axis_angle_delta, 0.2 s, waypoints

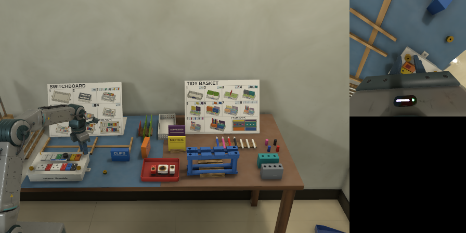R 178 556 77, 0 0 -100, 67 -74 0, 32. Base. Camera 727 -670 1064, -6 84 -54, 100 6 -2

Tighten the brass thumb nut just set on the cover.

position: 0.0 0.0 -0.1; rotation: -0.02 0.00 1.00 32.5
